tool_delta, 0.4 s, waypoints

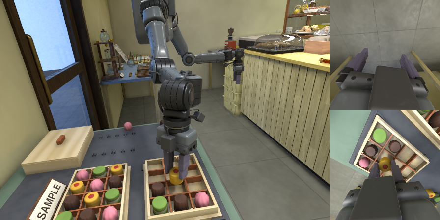R 1 357 425, -7 99 -9, -79 0 61, 35. L 520 430 1488, 0 100 0, -14 0 -99, 94. Base. Camera 1369, -3 39 92, 100 8 0

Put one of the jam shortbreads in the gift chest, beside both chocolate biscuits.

R497500517500501500498 L500500500 B500500500
